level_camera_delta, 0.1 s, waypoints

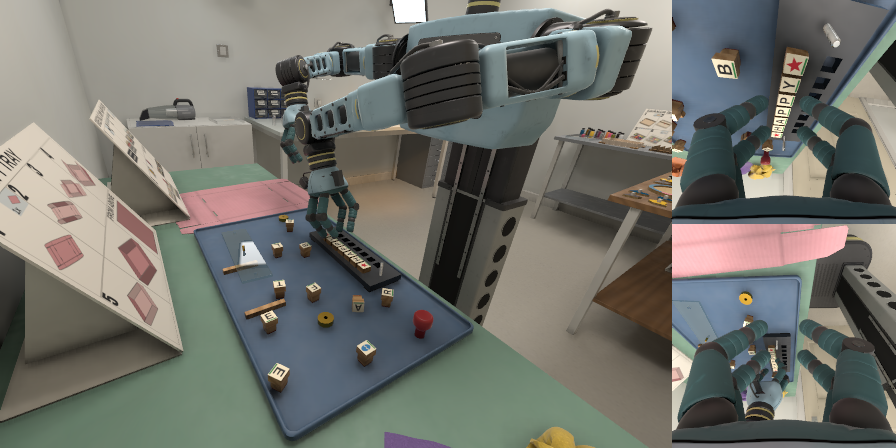R -75 206 827, 18 94 -29, 86 0 52, 30, tips 19 -24 131, 19 23 131, -19 23 131, -19 -23 131. L 18 303 592, 26 92 -29, 75 0 67, 30, tips 18 23 131, 19 -23 131, -19 -23 131, -19 23 131. Base. Camera 374, 2 44 90, 100 -6 0

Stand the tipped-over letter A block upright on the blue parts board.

R501500500500500499501t500499500i500500500m500500500r500500500 L496495474509439513501t500501500i500499500m500500500r500500500 B500500500
